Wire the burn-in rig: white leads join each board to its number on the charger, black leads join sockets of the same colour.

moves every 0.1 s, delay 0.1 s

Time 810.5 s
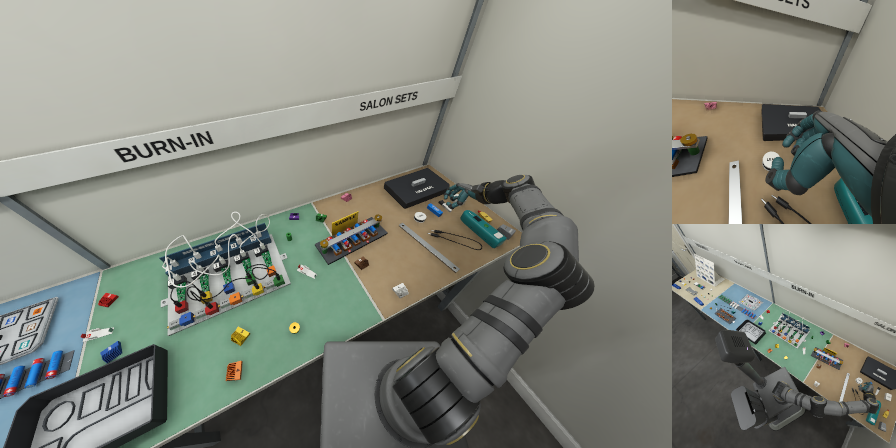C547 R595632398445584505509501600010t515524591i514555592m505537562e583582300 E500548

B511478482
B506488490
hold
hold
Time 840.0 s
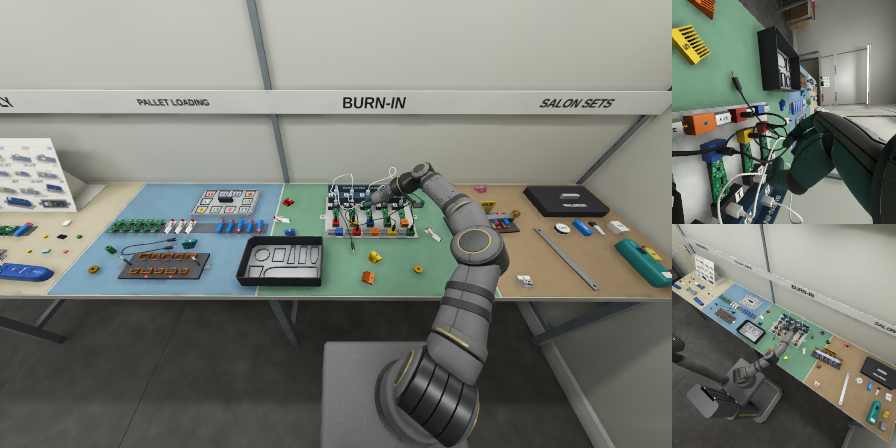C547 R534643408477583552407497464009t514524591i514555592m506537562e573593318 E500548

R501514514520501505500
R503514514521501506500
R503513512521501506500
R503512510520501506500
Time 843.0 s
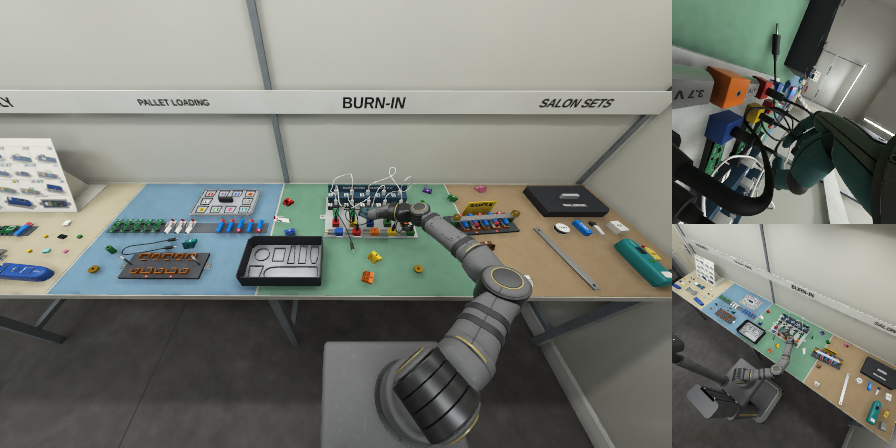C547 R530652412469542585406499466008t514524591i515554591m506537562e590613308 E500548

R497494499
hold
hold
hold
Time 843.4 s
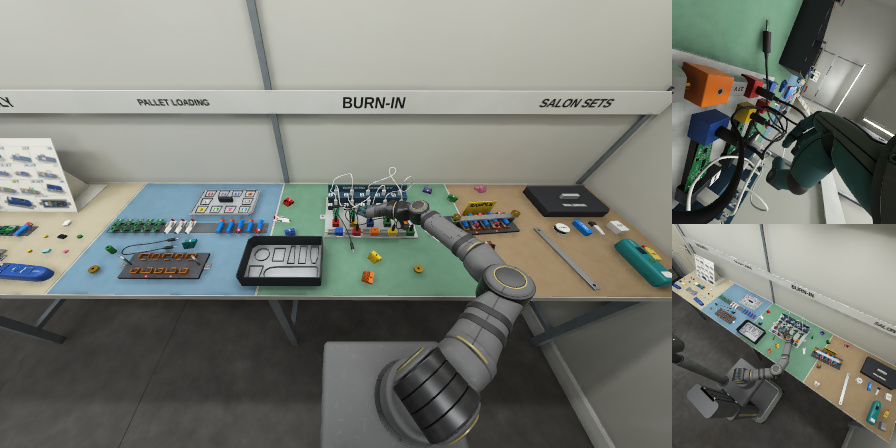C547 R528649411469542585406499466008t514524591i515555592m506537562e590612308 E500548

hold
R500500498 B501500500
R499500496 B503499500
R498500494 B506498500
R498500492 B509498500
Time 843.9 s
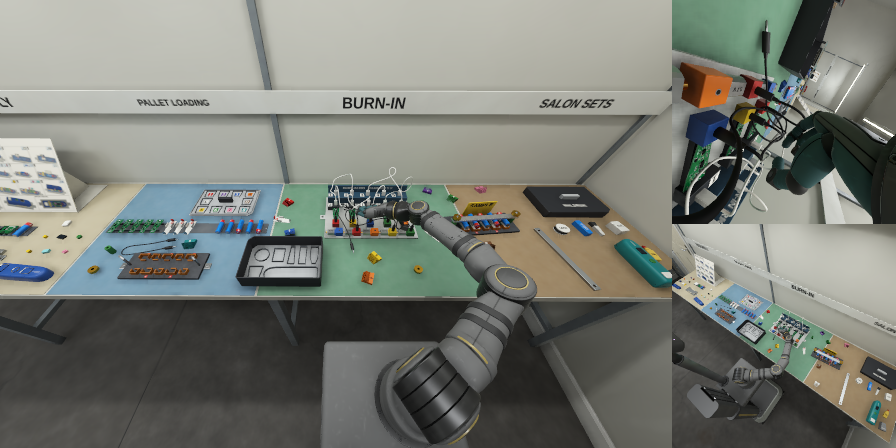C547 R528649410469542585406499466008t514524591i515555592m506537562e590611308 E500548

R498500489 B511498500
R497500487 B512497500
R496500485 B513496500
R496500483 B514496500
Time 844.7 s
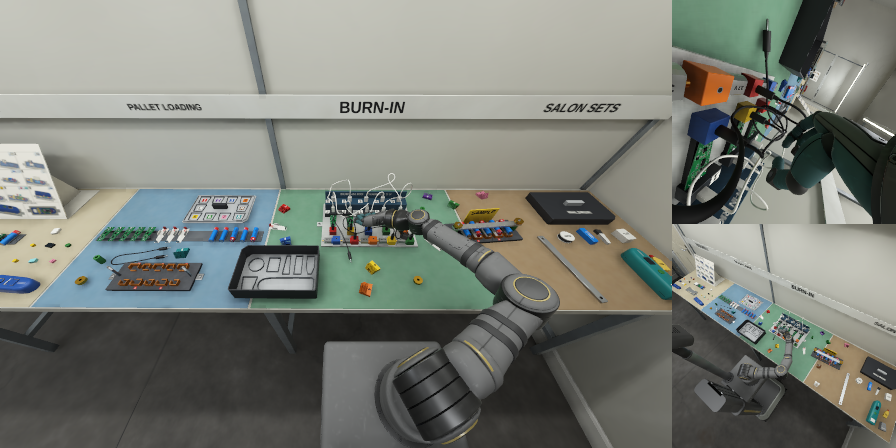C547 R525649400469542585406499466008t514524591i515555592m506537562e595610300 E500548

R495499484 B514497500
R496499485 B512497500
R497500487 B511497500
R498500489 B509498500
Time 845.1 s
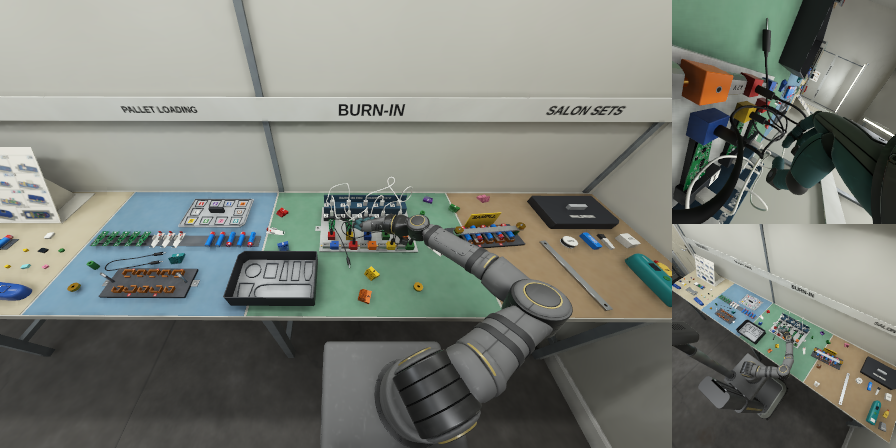C547 R524649394469542585406499466008t514524591i515555592m506537562e597608296 E500548

R498500492 B507498500
R498499495 B504499500
hold
hold
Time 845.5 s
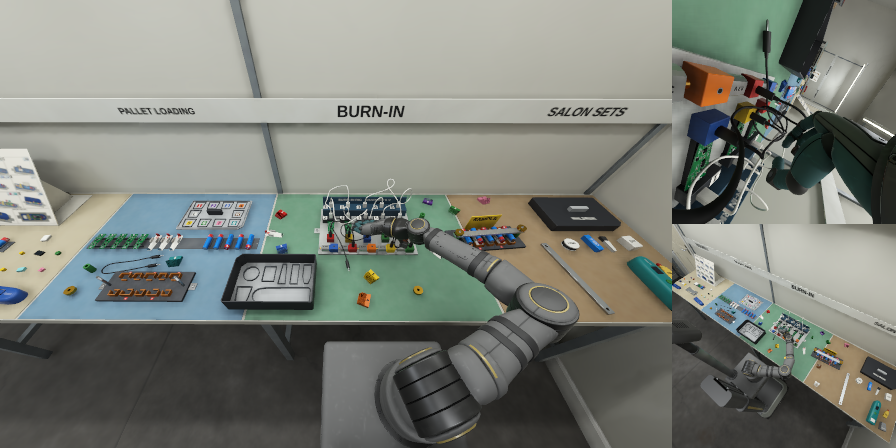C547 R523649391469542585406499466008t514524591i515555592m506537562e598608295 E500548

hold
R500500500
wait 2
R499495497499493499500
R499490494498487499500
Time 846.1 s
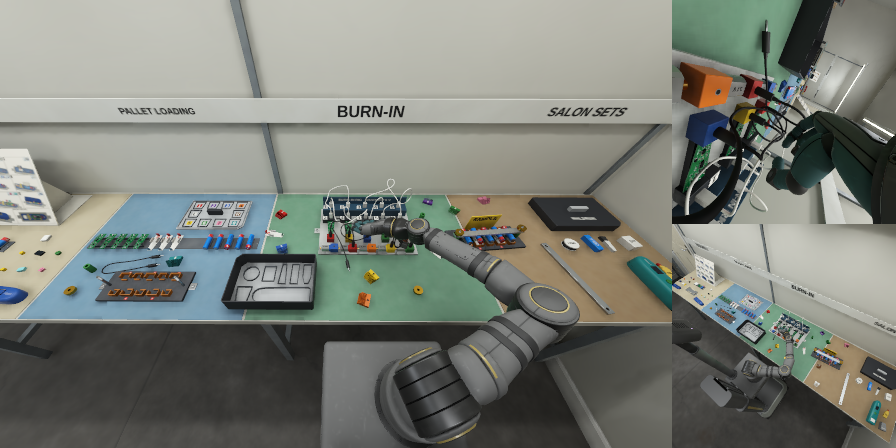C547 R523649391469542585406499466008t514524591i515555592m506537562e599608295 E500548

R499485492499482499500
R499483492499481499500
R499482492499480499500
R500482492498480499500
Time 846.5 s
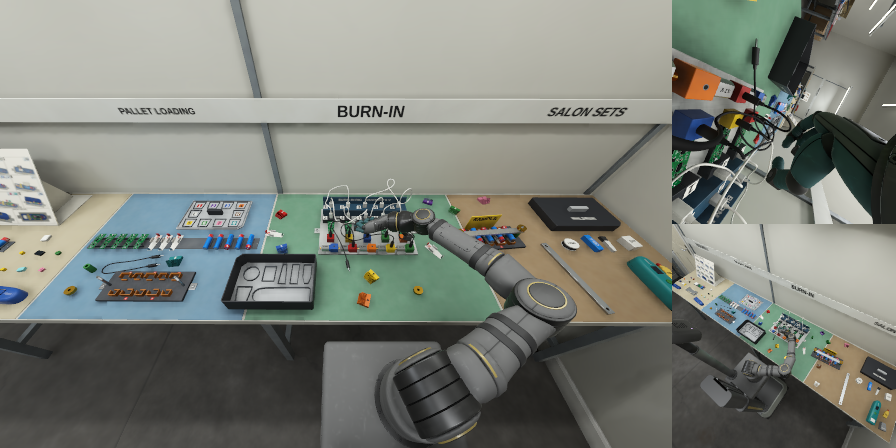C547 R522644388452544576415500447008t514524591i515555592m506537562e597607297 E500548

R501482493499480499500
R502483493499480499500
R503484493499480499500
R504486493499480499500
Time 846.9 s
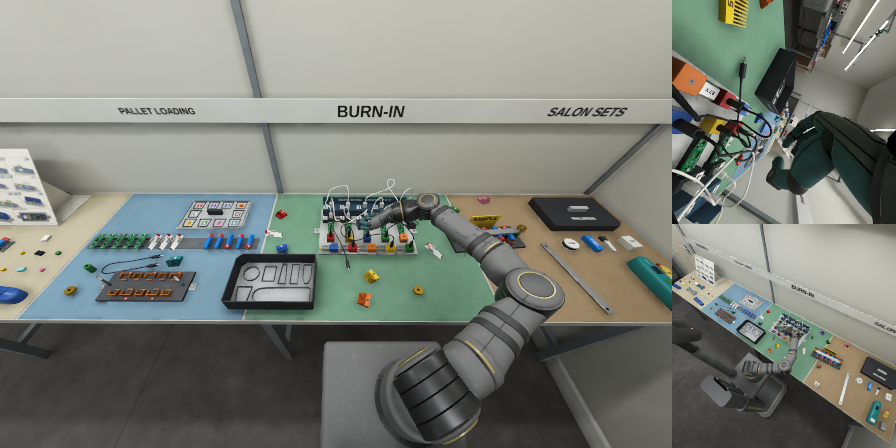C547 R522638385436546561431500428008t514524591i515555592m506537562e594605302 E500548

R506488493499480499500
R507489493499481500500
R508491492500482500500
R508494493500483500500
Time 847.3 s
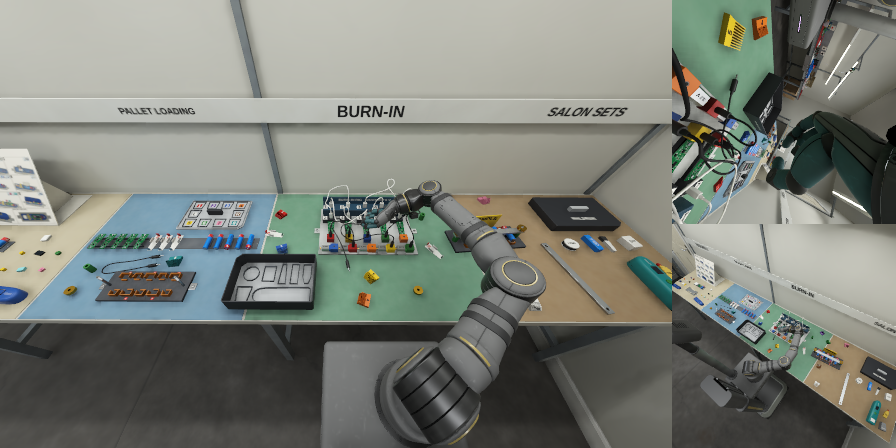C547 R524634381423547544450500413008t514524591i515555592m506537562e589604308 E500548

R506497495500487500500
R504499497
R501500499500497500500
hold
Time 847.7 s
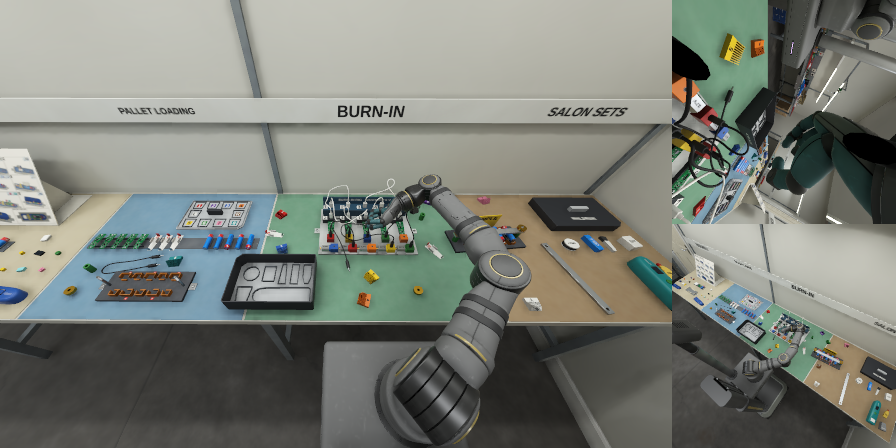C547 R526633379418547532463500407008t514524591i515555592m506537562e585605312 E500548

R500500500
hold
hold
R498504497
R496509494500500501500
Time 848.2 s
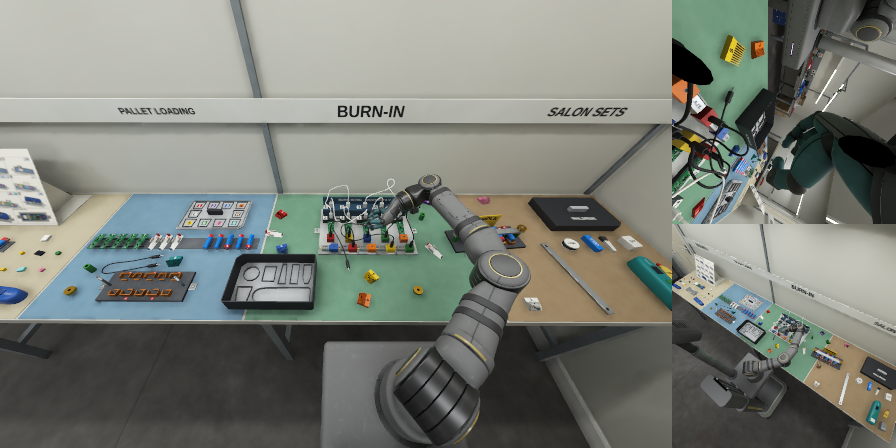C547 R526633379418547532464500407008t514524591i515555592m506537562e585605312 E500548

R494514491501500503500e509513492
R494517490502500504500e510521492
R493519489502500504500
R494519490501500503500
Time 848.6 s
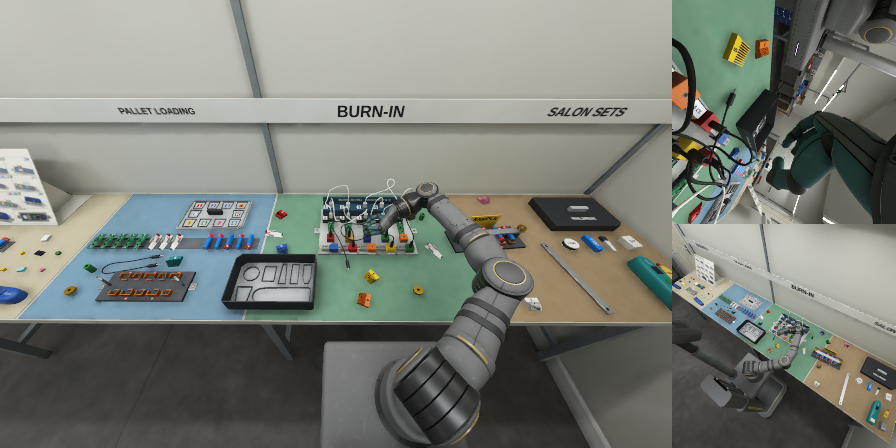C547 R524638376416543533464500407008t514524591i515555592m506537562e588609310 E500548

R494517491501500503500e506522492
R496515493501500503500
R497510496
R499506498
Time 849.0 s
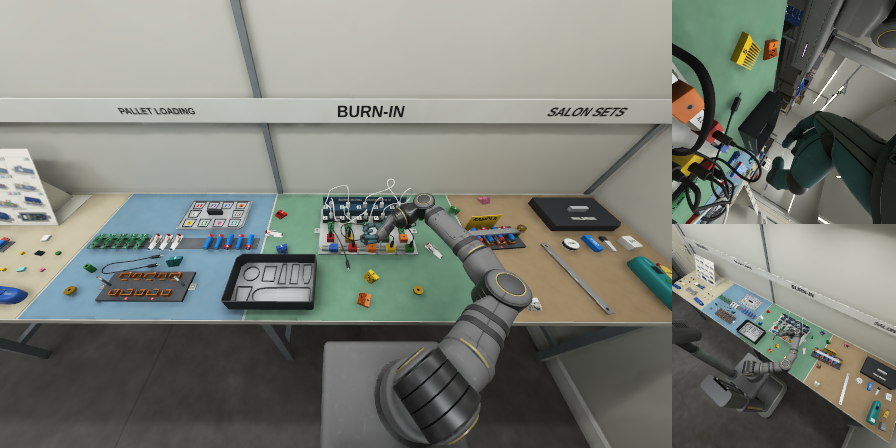C547 R521644373414540533464500407008t514524591i515555592m506537562e590616308 E500548

hold
hold
hold
R495498499
R490496498
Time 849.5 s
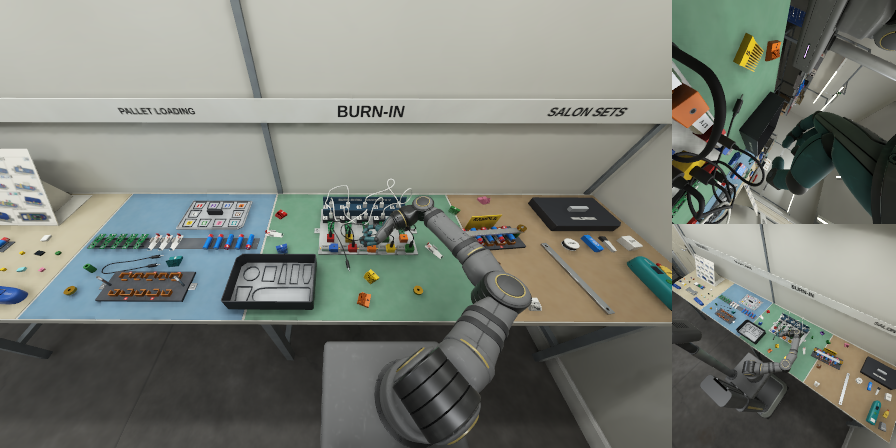C547 R521645373414539533464500407008t514524591i515555592m506537562e590617307 E500548

R484494496500501500500
R481492495499502499500
R479491494499504498500
R477490493499505497500
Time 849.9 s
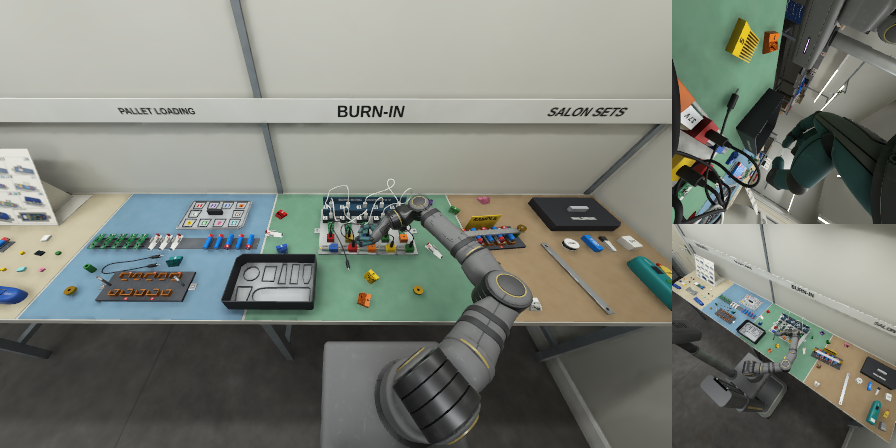C547 R517643372415540534463500407008t514524591i515555592m506537562e590617307 E500548

R477491492499506496500
R477492493498507496500
R480493495497508496500
R483495497497508496500
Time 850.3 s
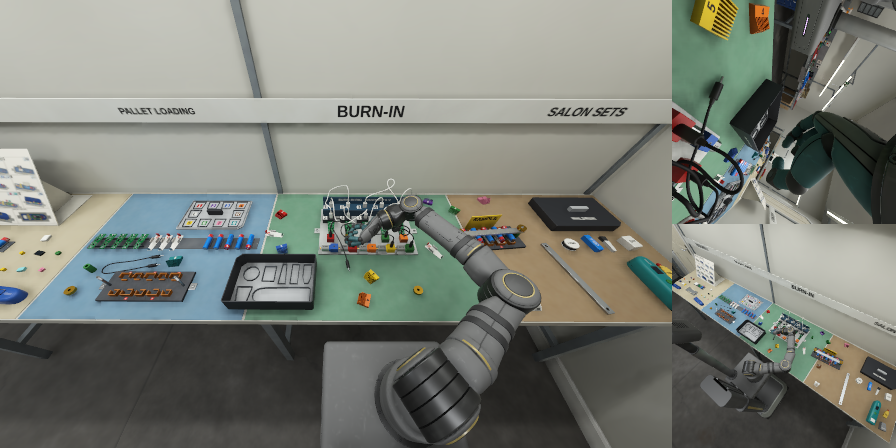C547 R508640369419544539456500410008t514524591i515555592m506537562e592613306 E500548

R489497498498506497500
R494498498
hold
hold
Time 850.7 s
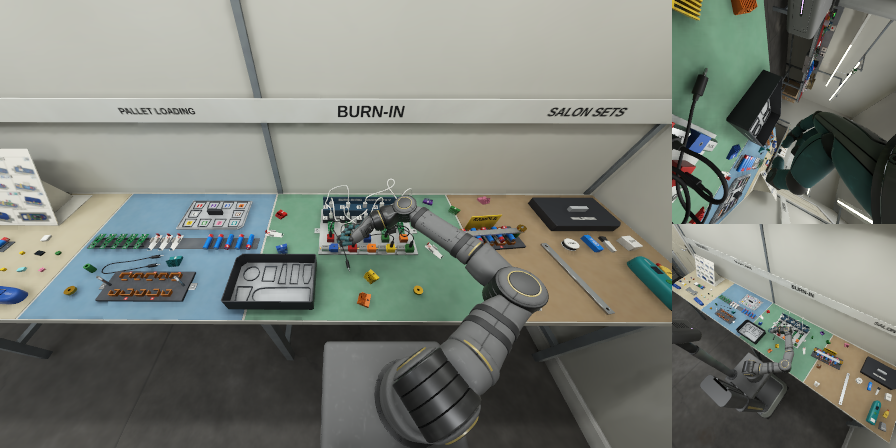C547 R504639369424549544449500414008t514524591i515555592m506537562e592610305 E500548

hold
R503497499495504496500
R505495498489508493500
R507495497485511490500
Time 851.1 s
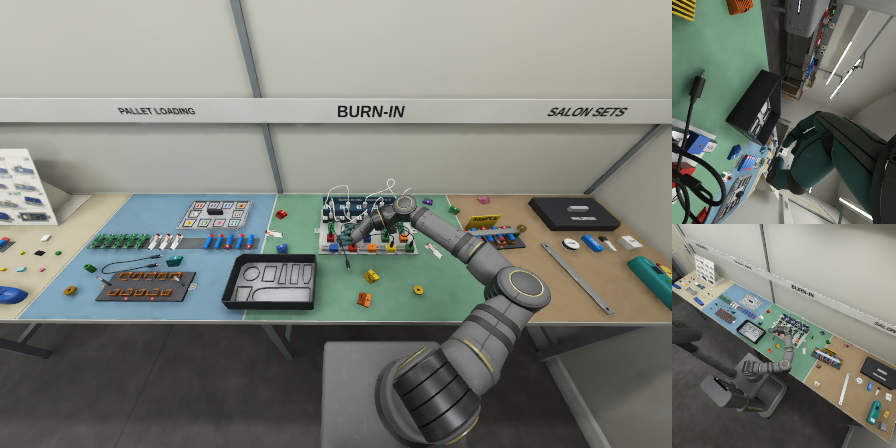C547 R504639368427552544447498415008t514524591i515555592m506537562e592609305 E500548

R507498498483512490500
R506502498483512489500
R505505499483512489500
R503506499484511489500
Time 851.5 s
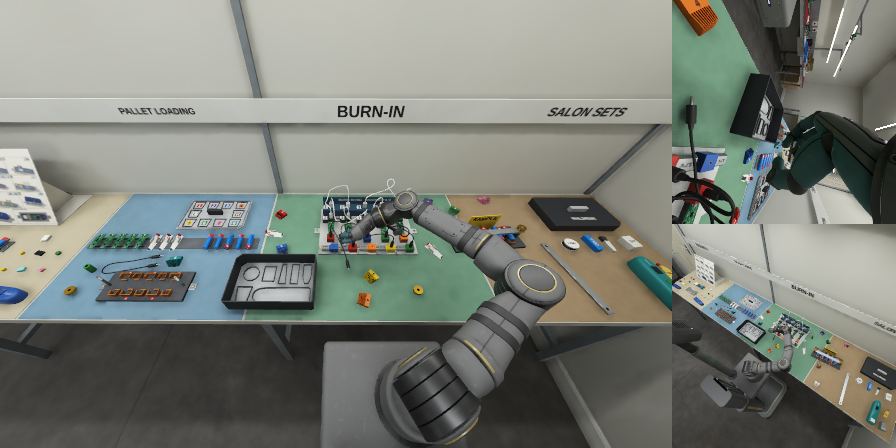C547 R507639367441569542435489425008t514524591i515555592m506537562e592600304 E500548

R502507500484512490500
R502508500483512490500
R502508501483512489500
R501508501483511489500
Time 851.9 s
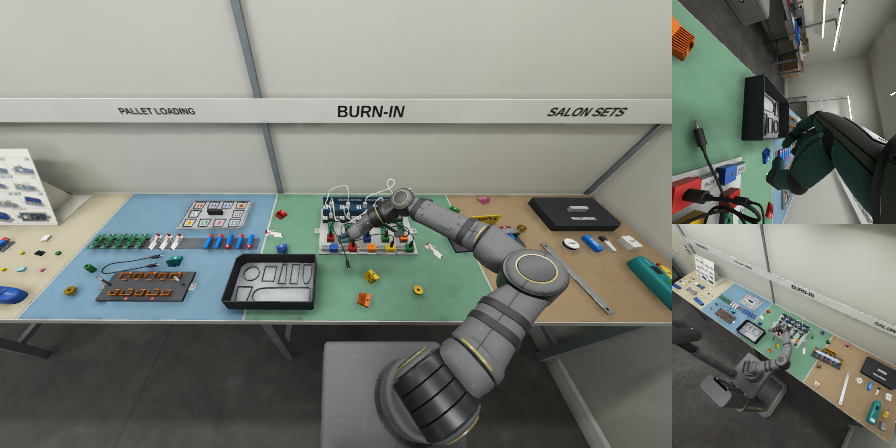C547 R508642367456584533423484438008t514524591i515555592m506537562e589593304 E500548

R501508501484511489500
R501509501484512490500
R501509501484512489500
R500509501483512489500
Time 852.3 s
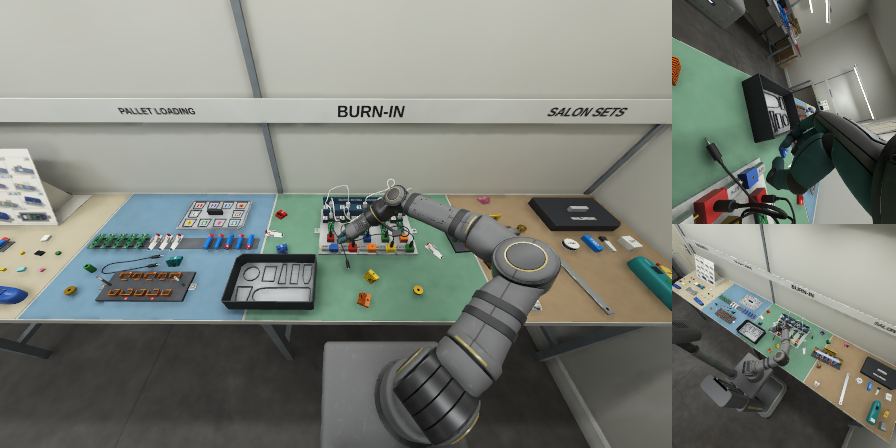C547 R509646367472594520413484454008t514524591i515555592m506537562e584587307 E500548

R500509501483512489500
R501509501483512490500
R501509501484512490500
R501510502484512489500
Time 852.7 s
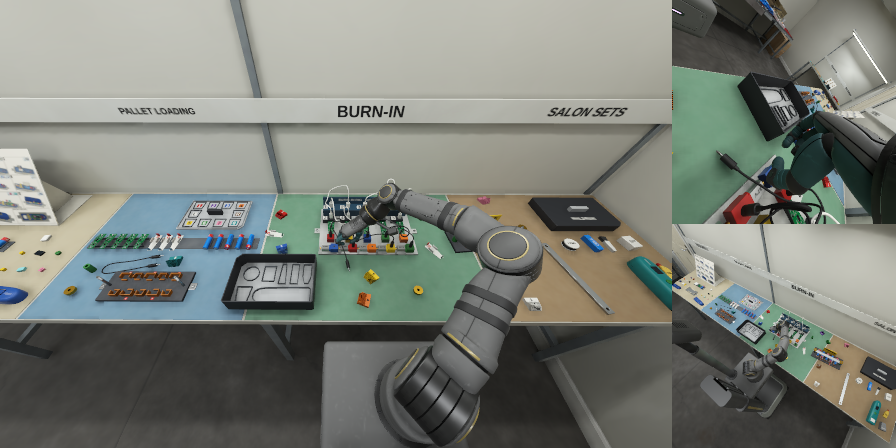C547 R510649367487599503405488470008t514524591i515555592m506537562e578584311 E500548

R501510502484511489500
R501510502484511489500
R501511501485511490500
R500513501489508493500
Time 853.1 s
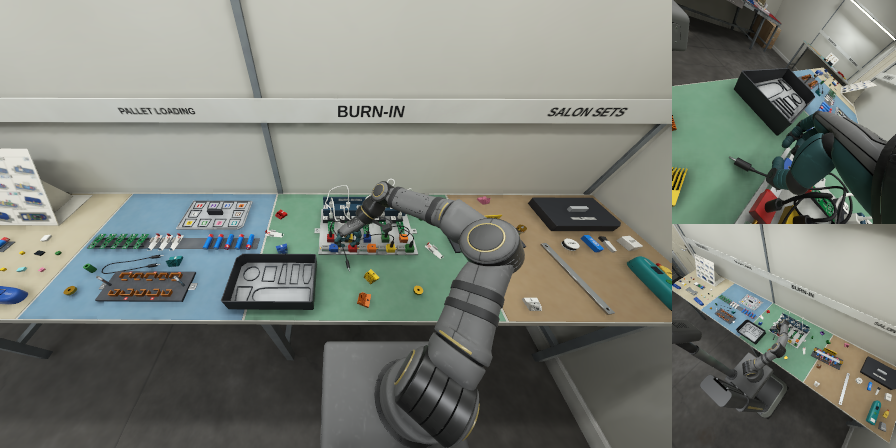C547 R511653367499599484401497486008t514524591i515555592m506537562e572583315 E500548

R500514501
R500511500
R501506500
hold
